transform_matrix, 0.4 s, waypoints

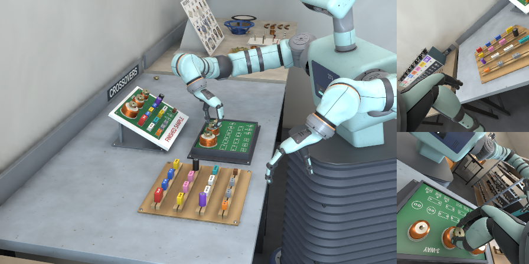R 498 -37 910, -4 -1 -100, -58 82 1, 18, tips 13 22 104, 19 53 106, 3 53 105. L 475 470 994, 0 0 -100, -100 1 0, 81, tips 13 10 103, 18 -89 104, 3 -90 105. Base. Camera 932 1358 1538, -24 -88 -41, -97 26 1
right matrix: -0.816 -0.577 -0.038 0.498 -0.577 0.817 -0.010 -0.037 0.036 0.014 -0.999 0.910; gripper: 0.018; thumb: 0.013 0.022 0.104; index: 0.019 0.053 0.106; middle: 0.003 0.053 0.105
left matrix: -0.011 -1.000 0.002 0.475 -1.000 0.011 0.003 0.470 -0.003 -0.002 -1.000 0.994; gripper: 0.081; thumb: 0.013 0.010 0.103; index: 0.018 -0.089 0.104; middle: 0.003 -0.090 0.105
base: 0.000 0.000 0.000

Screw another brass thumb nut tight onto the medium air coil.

right matrix: -0.813 -0.581 -0.027 0.500 -0.581 0.814 -0.009 -0.036 0.027 0.008 -1.000 0.910; gripper: 0.026; thumb: 0.013 0.017 0.105; index: 0.019 0.059 0.106; middle: 0.003 0.059 0.105
